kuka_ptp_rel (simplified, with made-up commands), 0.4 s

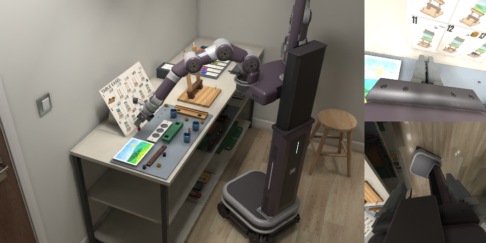R joints 47 4 30 120 0 35 8, 227 -364 1066, -11 11 -99, -81 -58 2, 94. L joints 64 62 36 46 -106 -19 -102, 383 684 879, 49 29 -82, 50 -87 -1, 8. Torso joints 822. Base. Camera -1234 1553 2112, 67 -49 -56, -59 -81 0

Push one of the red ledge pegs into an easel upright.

L: PTP_REL {A1 0.00, A2 -2.91, A3 -0.28, A4 2.79, A5 -1.12, A6 -0.12, A7 1.18}
L: GRIP(0.0)
